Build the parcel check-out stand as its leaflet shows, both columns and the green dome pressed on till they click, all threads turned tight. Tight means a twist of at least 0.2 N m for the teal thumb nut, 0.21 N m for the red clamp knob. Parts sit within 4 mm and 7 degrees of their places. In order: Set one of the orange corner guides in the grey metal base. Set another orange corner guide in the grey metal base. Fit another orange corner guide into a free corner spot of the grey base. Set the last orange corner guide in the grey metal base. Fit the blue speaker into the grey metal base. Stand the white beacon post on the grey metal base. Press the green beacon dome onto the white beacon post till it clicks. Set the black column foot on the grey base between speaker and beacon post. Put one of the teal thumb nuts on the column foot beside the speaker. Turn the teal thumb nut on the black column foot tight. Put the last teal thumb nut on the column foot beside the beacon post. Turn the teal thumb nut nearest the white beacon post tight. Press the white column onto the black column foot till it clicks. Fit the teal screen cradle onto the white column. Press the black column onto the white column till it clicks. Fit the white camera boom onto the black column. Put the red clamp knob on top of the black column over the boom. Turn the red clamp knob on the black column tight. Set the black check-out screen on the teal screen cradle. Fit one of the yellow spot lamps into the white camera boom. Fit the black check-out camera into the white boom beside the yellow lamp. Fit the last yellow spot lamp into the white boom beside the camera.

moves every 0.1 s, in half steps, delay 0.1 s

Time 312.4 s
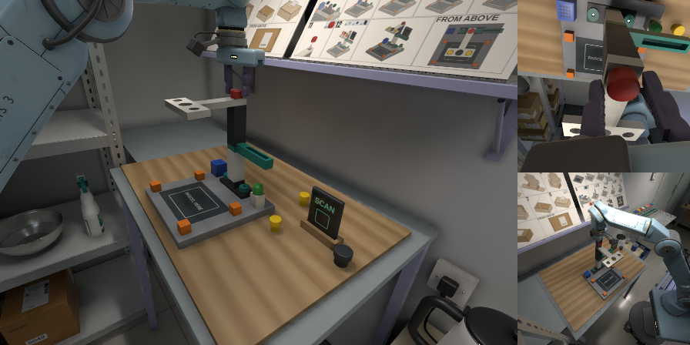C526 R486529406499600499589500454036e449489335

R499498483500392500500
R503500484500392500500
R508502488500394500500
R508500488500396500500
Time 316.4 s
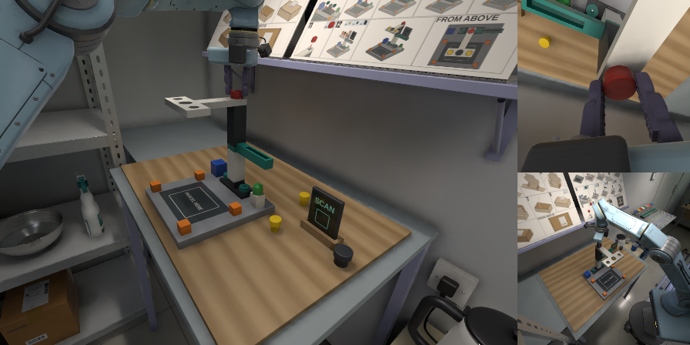C526 R493528403499600499406499534029e441492342

R504500508501458498506
R506500513500414500500
R505500516500394500500
R503500516502392501500
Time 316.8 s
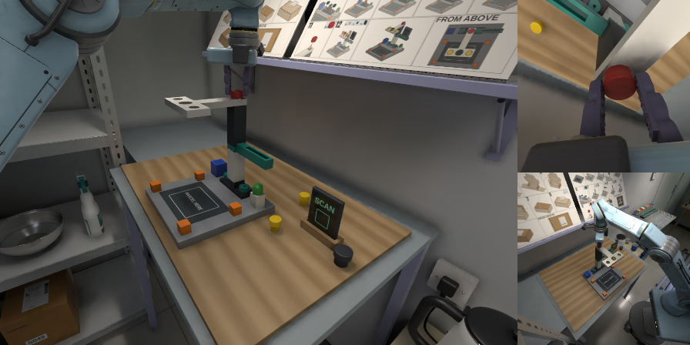C526 R493528404499600499400499504030e443493342

R499500515502390501500
R496500513501392498500
R487500513501390498500
R484498510500390500500
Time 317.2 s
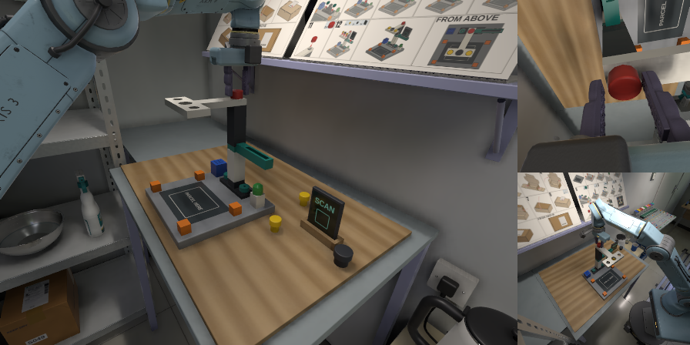C526 R493529407499600500428499431036e447495342

R485500506500390500500
R485500501500388500500
R482498498500386500500
R485500495500386500500
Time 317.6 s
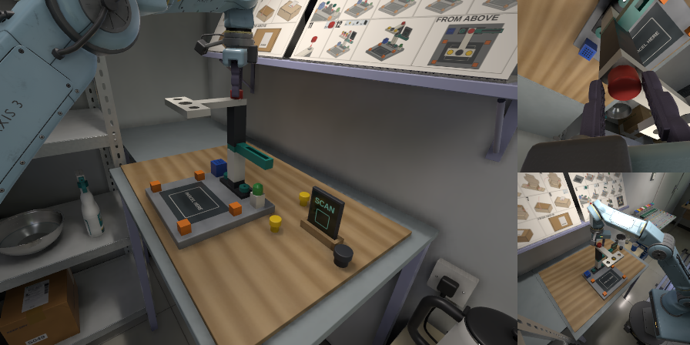C526 R490528409499600500503500400036e448494341

R485500493500388500500
R487500489500390500500
R490500486500388500500
R492500485500388500500
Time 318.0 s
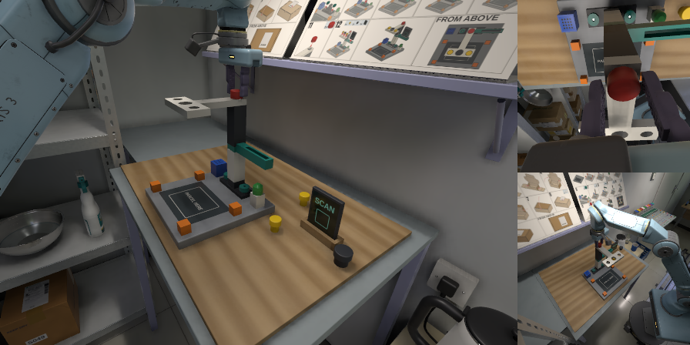C526 R487528408499600499569500428036e448490337

R497500484501390498500
R499500483500392500500
R504498482500392500500
R507500485500394500500
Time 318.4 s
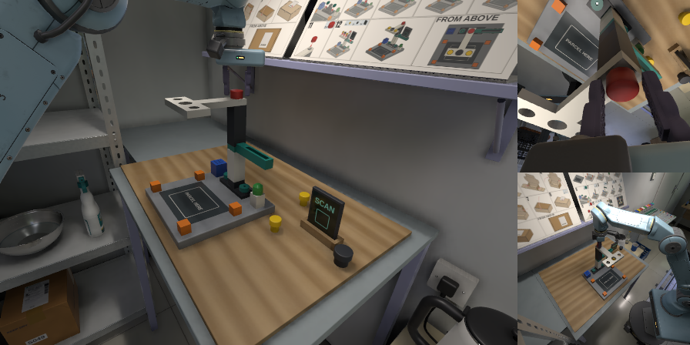C526 R485528404500600499599500513036e450487331

R508500488500398500500
R510500489500398500500
R513500492500400500500e524500485
R513498494502402501500e525504487
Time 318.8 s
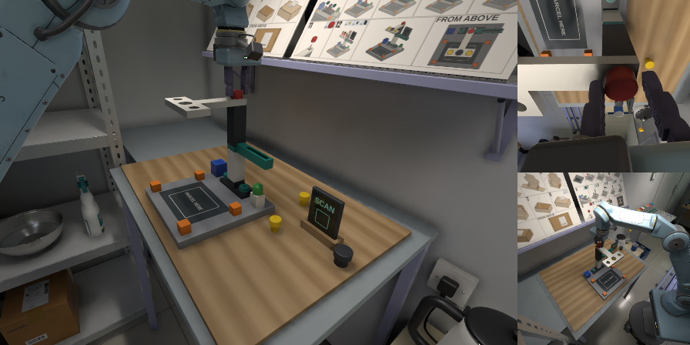C526 R487529401500600499561501579036e453486328

R516500497500400500500
R515500501500402500500
R510500503500438500492
R499500504500516500500
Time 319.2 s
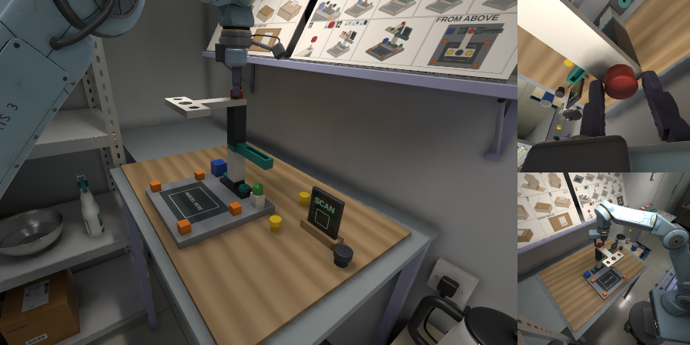C526 R490528400500600500491501600036e457487326

R489500503500576500500
R486500504500598500500
R485500506500604500500
R486500510500604500500
